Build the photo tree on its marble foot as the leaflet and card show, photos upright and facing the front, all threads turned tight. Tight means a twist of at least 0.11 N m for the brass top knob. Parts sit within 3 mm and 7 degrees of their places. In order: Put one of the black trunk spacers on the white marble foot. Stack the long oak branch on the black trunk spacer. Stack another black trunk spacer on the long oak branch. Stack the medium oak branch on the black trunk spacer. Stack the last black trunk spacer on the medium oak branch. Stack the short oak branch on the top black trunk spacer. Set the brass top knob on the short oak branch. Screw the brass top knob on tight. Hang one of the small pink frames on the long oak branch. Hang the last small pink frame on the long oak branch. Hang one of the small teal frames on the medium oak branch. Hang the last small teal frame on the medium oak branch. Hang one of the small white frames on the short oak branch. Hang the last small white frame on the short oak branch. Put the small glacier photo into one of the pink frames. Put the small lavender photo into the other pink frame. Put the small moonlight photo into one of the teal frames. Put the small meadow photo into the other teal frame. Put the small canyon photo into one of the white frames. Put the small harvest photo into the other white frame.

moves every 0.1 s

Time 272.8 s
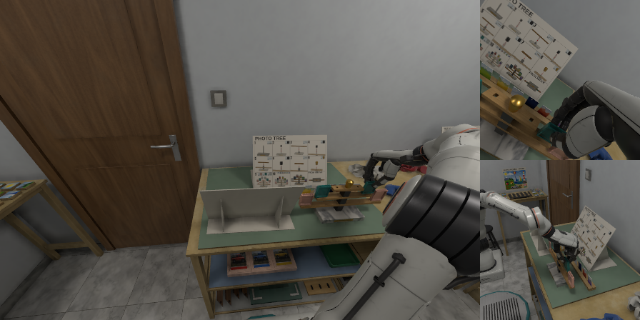C533 R644612382500600504493496600007t521552676i533580678m508581677r486561579l469559572e570547283

R499504500
hold
R499499499
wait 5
R499499499t501513496m500494497
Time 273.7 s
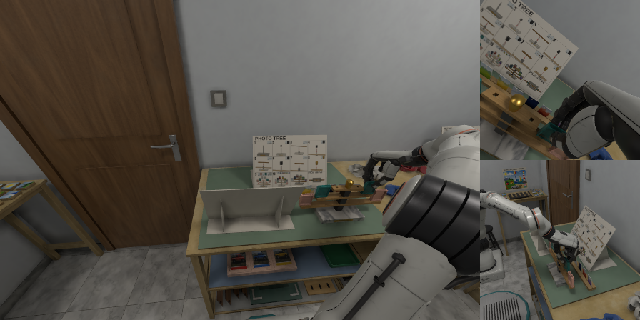C533 R644612382500600504493496600007t521552676i533580678m508581677r486561579l469559572e570547283

R499498499t500505499i499497499m500497499
Rt500499500i500501500m500501500
Rt500499500
R499496500t500499500i500502500m500502500
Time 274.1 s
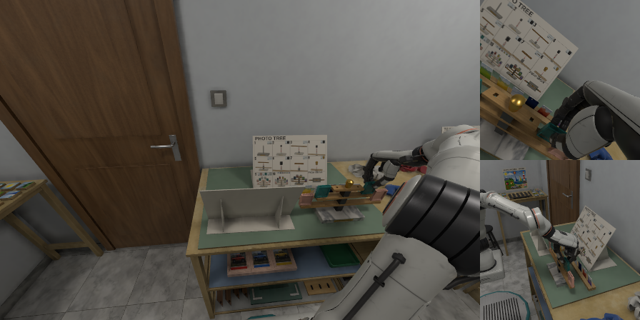C533 R644612382500600504493496600011t521550676i533581678m509582678r486561579l469559572e570547283

R499492500t500498500i500502500m500502500
R499487499t500496500i500505500m500504500r500500501l500500501
R499486499t501493500i500508500m500506500r500499502l500499502
R499490499r500497509l501497507
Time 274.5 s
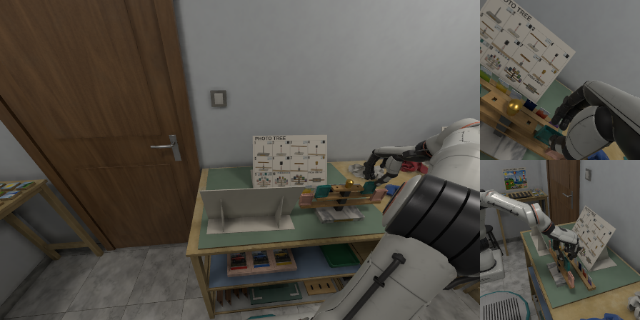C533 R644607382500600504493496600022t521545677i533588678m509588678r486561581l469559574e570547283

Rm500503500r500498505l501498505
Rr500498509l501498507
Rm500501500r500499507l501499506
R498499499
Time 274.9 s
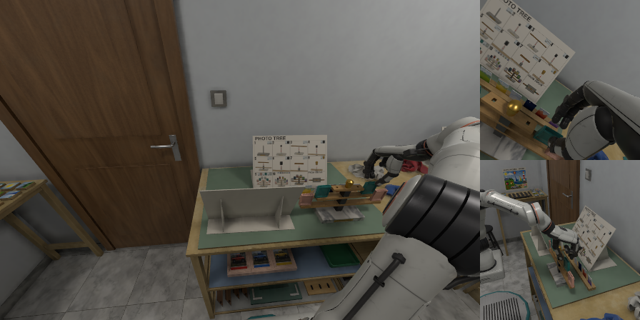C533 R644607382500600504493496600026t521543676i533590678m509590678r486558592l470556583e570547283

R490495499500501500500
R481491498499501500500r500499501l500500501
R470492496498501500500
R464498496498502500500t500497500i500503500m500503500
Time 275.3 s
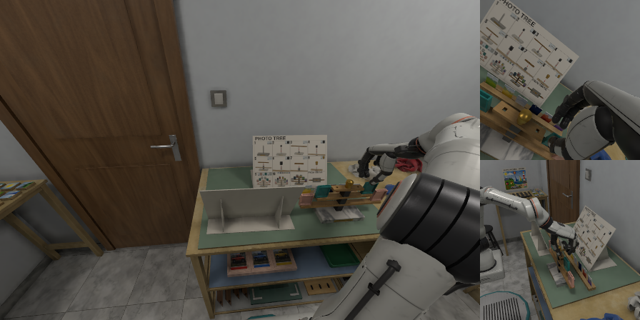C533 R634605381499600502494498600026t521543676i533590678m509590678r486557593l469556584e564544281

R471505497t500493500i500507500m500507500
R484511497
R494510498
hold
